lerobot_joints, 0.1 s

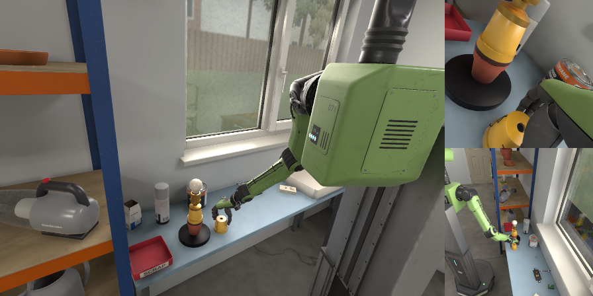R joints -23 32 60 -11 55, 241 -488 59, 0 0 -100, 82 -58 0, 62, tips 15 9 125, 21 85 125, 4 86 125, -12 87 121. Torso joints 937. Base. Camera 392 416 812, -13 -92 -36, -99 11 7
{"j1.pos": -22.6, "j2.pos": 32.3, "j3.pos": 60.4, "j4.pos": -10.9, "j5.pos": 55.0, "grip.pos": 64, "thumb_x.pos": 14.6, "thumb_y.pos": 9.3, "thumb_z.pos": 124.7, "index_x.pos": 21.2, "index_y.pos": 85.4, "index_z.pos": 125.3, "middle_x.pos": 4.1, "middle_y.pos": 86.4, "middle_z.pos": 125.1, "ring_x.pos": -12.3, "ring_y.pos": 87.5, "ring_z.pos": 121.5, "t1.pos": 937.3, "forward.pos": 0.0, "left.pos": 0.0, "turn_left.pos": 0.0}

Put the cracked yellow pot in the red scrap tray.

{"j1.pos": -22.6, "j2.pos": 32.3, "j3.pos": 60.5, "j4.pos": -11.0, "j5.pos": 55.1, "grip.pos": 67, "thumb_x.pos": 14.7, "thumb_y.pos": 9.1, "thumb_z.pos": 124.7, "index_x.pos": 21.2, "index_y.pos": 84.0, "index_z.pos": 125.3, "middle_x.pos": 4.1, "middle_y.pos": 84.8, "middle_z.pos": 125.1, "ring_x.pos": -12.3, "ring_y.pos": 85.4, "ring_z.pos": 121.5, "t1.pos": 937.3, "forward.pos": 0.1, "left.pos": 0.0, "turn_left.pos": 0.0}
